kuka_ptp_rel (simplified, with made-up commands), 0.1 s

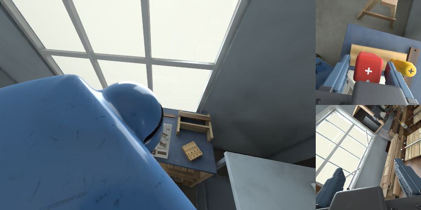R joints 72 60 125 -24 -96 41, 168 -760 1670, -9 -100 -1, -72 7 -69, 94. L joints 102 9 109 -15 -101 37, -67 645 1053, -30 22 -93, 59 81 0, 65. Torso joints 835. Base. Head 62 46. Camera 68 71 1762, 33 61 -72, 88 -47 0

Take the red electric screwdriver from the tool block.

L: PTP_REL {A1 0.14, A2 -0.17, A3 -1.23, A4 -0.29, A5 1.57, A6 0.13}
